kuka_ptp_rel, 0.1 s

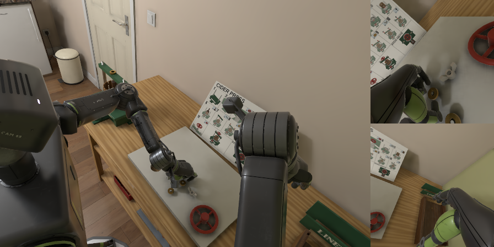R joints 126 46 -82 92 -91 97 -134, 488 -221 463, 0 0 -100, 100 0 0, 96, tips 15 -12 123, 21 106 124, 4 106 125, -13 107 122, -28 104 102. L joints 82 31 -107 110 36 -71 93, 478 76 27, 0 1 -100, -100 4 0, 22, tips 16 -21 106, 16 -73 108, 6 -44 74, -10 -40 66, -22 -39 60. Torso joints 404. Base. Camera 172 -366 856, 39 63 -67, 90 -42 12

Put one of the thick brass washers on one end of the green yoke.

L: PTP_REL {A1 -0.08, A2 -0.08, A3 -0.01, A4 0.00, A5 -0.08, A6 -0.07, A7 0.09}
